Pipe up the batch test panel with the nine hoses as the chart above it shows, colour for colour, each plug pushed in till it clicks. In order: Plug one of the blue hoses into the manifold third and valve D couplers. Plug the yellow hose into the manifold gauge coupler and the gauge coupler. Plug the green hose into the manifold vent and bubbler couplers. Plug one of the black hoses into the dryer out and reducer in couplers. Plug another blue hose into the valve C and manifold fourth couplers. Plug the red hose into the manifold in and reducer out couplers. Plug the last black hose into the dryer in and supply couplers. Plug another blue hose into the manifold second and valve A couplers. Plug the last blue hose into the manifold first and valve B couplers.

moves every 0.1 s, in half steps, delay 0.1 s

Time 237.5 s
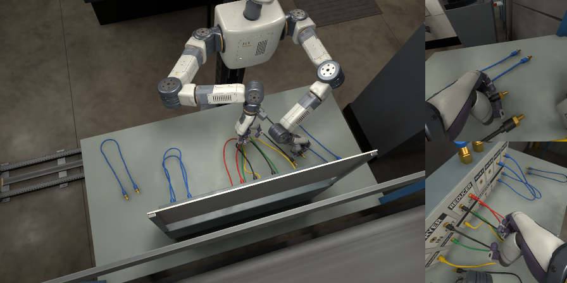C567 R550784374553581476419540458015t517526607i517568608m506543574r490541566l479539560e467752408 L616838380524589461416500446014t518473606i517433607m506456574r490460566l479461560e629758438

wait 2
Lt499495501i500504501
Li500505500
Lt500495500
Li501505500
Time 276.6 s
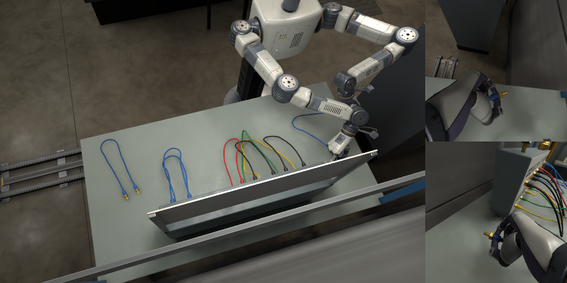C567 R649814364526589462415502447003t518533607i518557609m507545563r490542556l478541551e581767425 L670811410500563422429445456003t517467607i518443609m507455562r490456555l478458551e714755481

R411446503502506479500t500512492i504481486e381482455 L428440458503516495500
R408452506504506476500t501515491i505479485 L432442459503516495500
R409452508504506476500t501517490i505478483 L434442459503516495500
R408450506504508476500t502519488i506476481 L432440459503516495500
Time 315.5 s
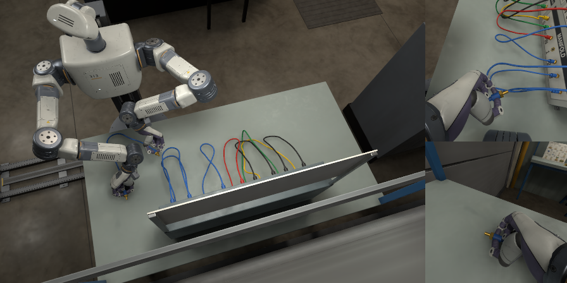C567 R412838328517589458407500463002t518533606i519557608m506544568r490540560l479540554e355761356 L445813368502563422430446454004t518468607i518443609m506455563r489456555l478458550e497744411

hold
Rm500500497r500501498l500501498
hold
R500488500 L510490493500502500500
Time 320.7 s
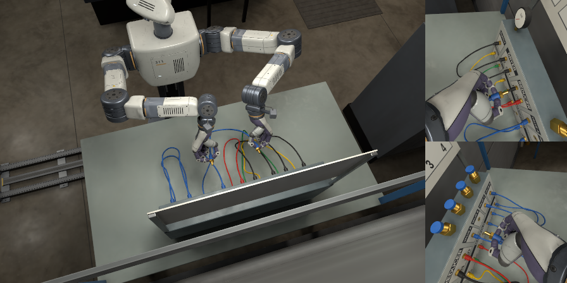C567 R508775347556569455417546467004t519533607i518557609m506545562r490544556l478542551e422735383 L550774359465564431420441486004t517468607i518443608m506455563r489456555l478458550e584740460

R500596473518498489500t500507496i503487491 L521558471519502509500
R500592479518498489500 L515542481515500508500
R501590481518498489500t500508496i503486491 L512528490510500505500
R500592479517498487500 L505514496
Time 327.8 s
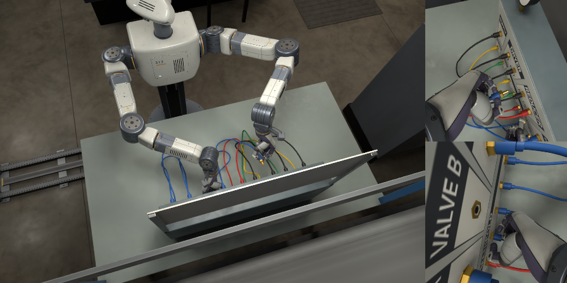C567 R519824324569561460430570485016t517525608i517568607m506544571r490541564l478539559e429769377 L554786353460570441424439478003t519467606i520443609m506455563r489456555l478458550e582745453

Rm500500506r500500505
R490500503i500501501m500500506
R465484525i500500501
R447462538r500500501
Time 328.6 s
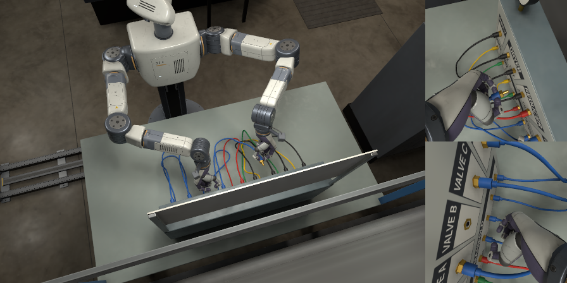C567 R510811330569560460430570484015t517526606i517568608m506543576r490540569l479539560e417761375 L554786353461571441424439478003t519467606i520443609m506455563r489456555l478458550e582745452

R499400498r500500498 L417506466513502486500e440470430
R486404496502500499500 L409516466514502483500e428472423
R455424494503496495500 L405518467514502483500
R423450491505494488500 L406518469514502483500t501494496
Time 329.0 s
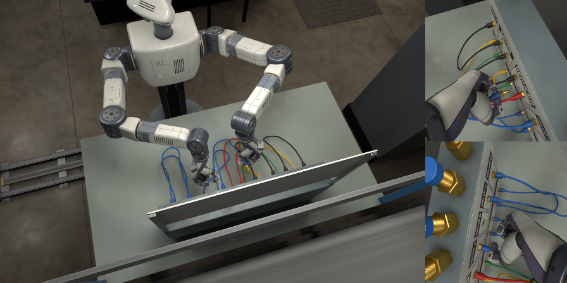C567 R508790329569561461430570485014t517526606i517568608m506543574r490540567l478539560e416751376 L538788347467579448418449474003t519467606i520443609m506455563r489456555l478458550e570739438

R402476487506494486500 L405518465516504483500
R397494484506492486500 L405520465516504483500
R397502484506492486500e384516509 L407522466515502485500
R398500486506492486500e388520516 L411520465513502486500
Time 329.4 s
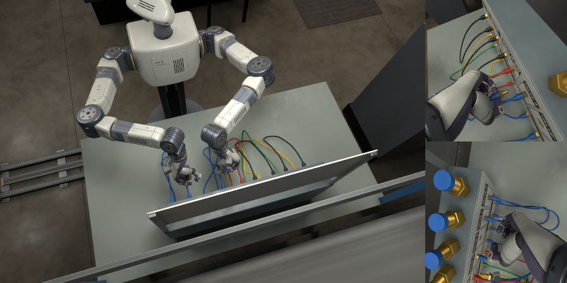C567 R489783327576555467438577485014t517526606i517568608m506543574r490540567l478539560e394751375 L518792340476588458412462471003t519467606i520443609m506455563r489456555l478458550e550739422

R397500488506492486500 L418520461512502484500
R397502488508494485500 L434520459511502487500
R396502484508494485500 L467518458t501493496i501514491e427544469
R404510486507492488500 L498512465t501494496e465542481
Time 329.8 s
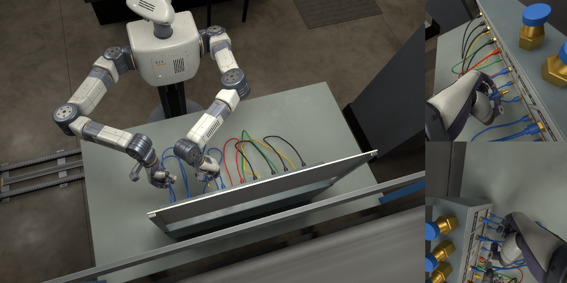C567 R467783325584548473447584486014t517526606i517568608m506543574r490540567l478539560e371757380 L501796332485593467408475469003t519467606i520443609m506455563r489456555l478458550e526743411

R429534491504494491500 L510508483t501492495i502515490
R455554496502496493500 Lt501494496i502513492
R477556498 Lt500494496
R491546498
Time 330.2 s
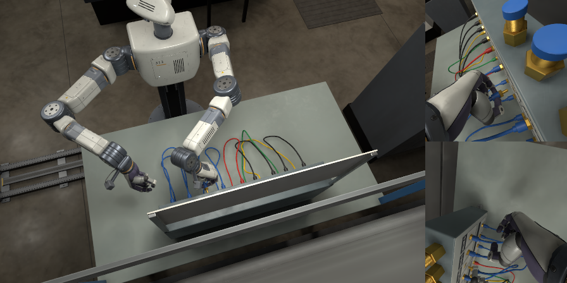C567 R452788323588542478454588487014t517526606i517568608m506543574r490540567l478539560e357764386 L501798328486594468408475469003t520467606i518443609m506455563r489456555l478458550e521749409

R499526498
hold
hold
hold
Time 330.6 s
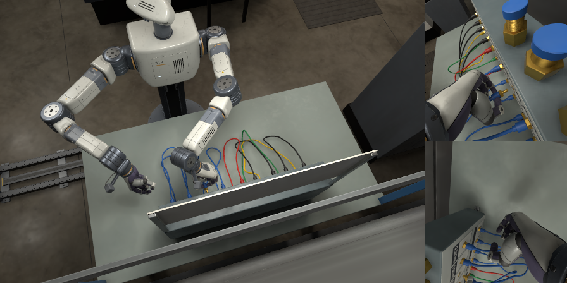C567 R450795322588542479455588486014t517526606i517568608m506543574r490540567l478539560e356766387 L501798328486593467408475469003t520467606i518443609m506455563r489456555l478458550e521749409

hold
hold
hold
hold
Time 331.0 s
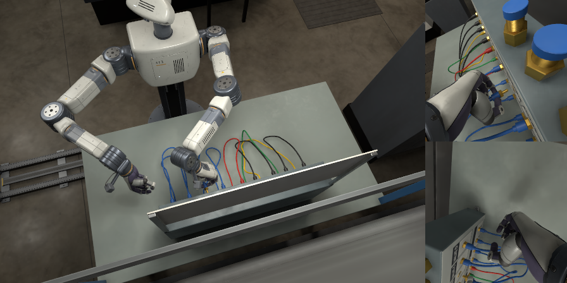C567 R450795323588542479455588486014t517526606i517568608m506543574r490540567l478539560e356766387 L501798328486593467408475469003t520467606i518443609m506455563r489456555l478458550e521749409

hold
hold
L499500496498500499500t499494497
L500502494493500496500
L500502492488500495500e510506499
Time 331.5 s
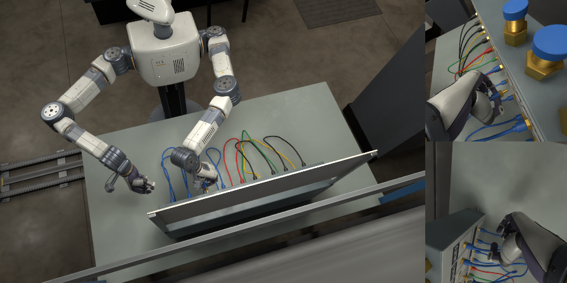C567 R450795323588542479455588487014t517526606i517568608m506543574r490540567l478539560e356766387 L501798327486593467408475469003t520467606i518443609m506455563r489456555l478458550e521749409

L499502490486500496500e515510500
L499504490486502496500e512510499
L501502489491502496500e506508498
L501500489e498508499
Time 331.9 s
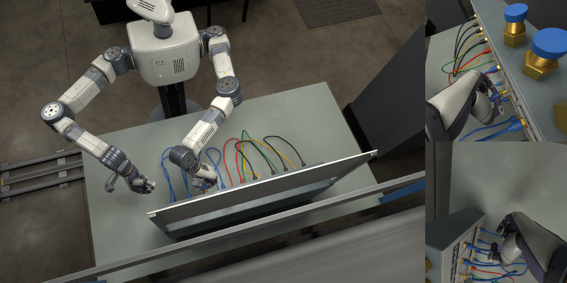C567 R450795323588542479455588486014t517526606i517568608m506543574r490540567l478539560e356766387 L501799325489590458407476472004t519468607i518443609m506455563r489456555l478458550e524750409

L501500489e491508496
L504500491e493510496
L508500491t499492495i503515490e496510495
L508502491t499489493i504517488r500500501e497506497
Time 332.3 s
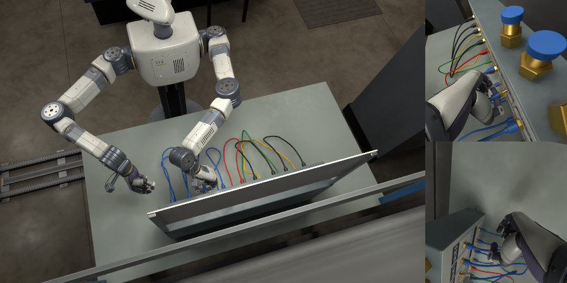C567 R450795323588542479455588486014t517526606i517568608m506543574r490540567l478539560e356766387 L501799323490590457407476473004t519468607i518443609m506455563r489456555l478458550e523752408

Lt500486492i504519486e497504497
Lt501485491i504521485
Lt502483489i505522483
Lt502482489i505523482
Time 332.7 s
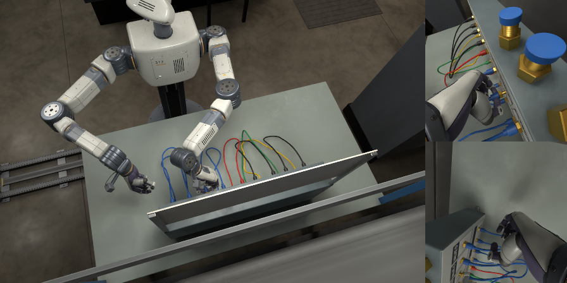C567 R450795323588542479455588486014t517526606i517568608m506543574r490540567l478539560e356766387 L502799323490590457407476473003t517467606i519443608m506455563r489457556l478458551e523753408

hold
L500500492491498498500i505523483
L501500489482496495500e517512501
L503498482475494493500e514516498
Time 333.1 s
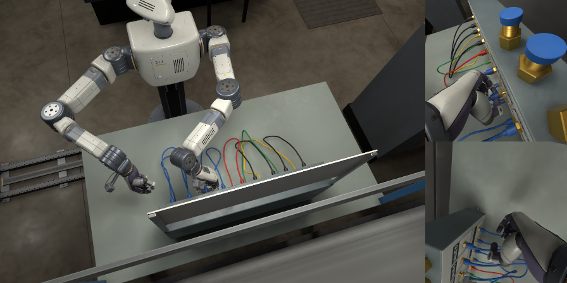C567 R450795323588542479455588486014t517526606i517568608m506543574r490540567l478539560e356766387 L502799323490589456407476473003t517467606i519443608m506455563r489457556l478458551e523753408

L502498479473494491500
L505494476479496493500
L506494469t504482489i505523484
L506492469496498499500
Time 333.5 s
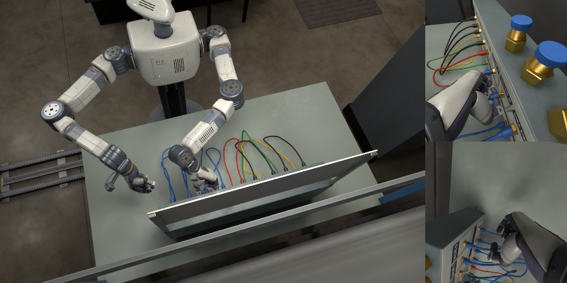C567 R450795323588542478455588486014t517526606i517568608m506543574r490540567l478539560e356766387 L503799320497580441407476473002t516466606i518442609m506455563r489457556l478458551e526755408

hold
L503494480
L503496489t504480488i506525483
L501498496
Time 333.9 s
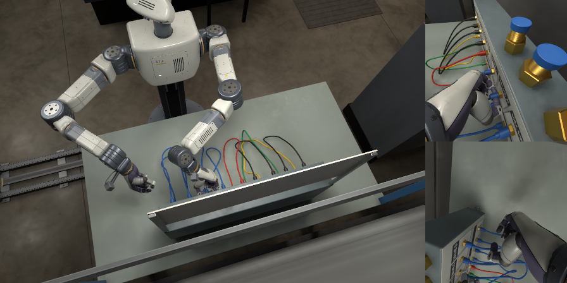C567 R450794323588542478455588486014t517526606i517568608m506543574r490540567l478539560e356766387 L503799319498580440407476472002t516466606i518442609m506455563r489457556l478458551e525756408

L499500502500502500500
L497500505e505490503
L497500505
Lt502482488i505523484r500500499
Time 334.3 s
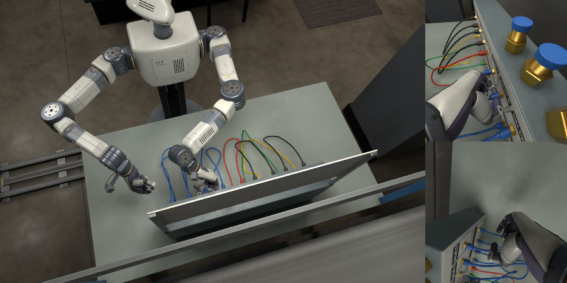C567 R450795322588542479455588487014t517526606i517568608m506543574r490540567l478539560e356766387 L503799320497579439407476472002t517466606i518443609m506455563r489457556l478458551e527754409

Lt503480487i506524483
Lt503479486
R498492513499500504500 Lt502486493i504517490
R492474552492502515500 Lt500496498i501505498
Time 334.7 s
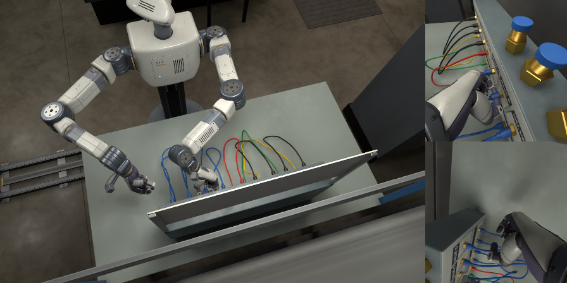C567 R450795322588542479455588487014t517526606i517568608m506543574r490540567l478539560e356766387 L503799320497580440407476473002t517466606i518443609m506455563r490457556l478458551e527754409

R488456587484504525500 Lt500502500i500499500
R486448602482502530500e482456518 Lt500504501i500497499
R486448602482502530500e491454513 L499494511t499506499i499492498m500500501r500500501l500500501
R488450601482502530500e500454508 L498474542t499510499i499490498m500501505r500503503l501502503
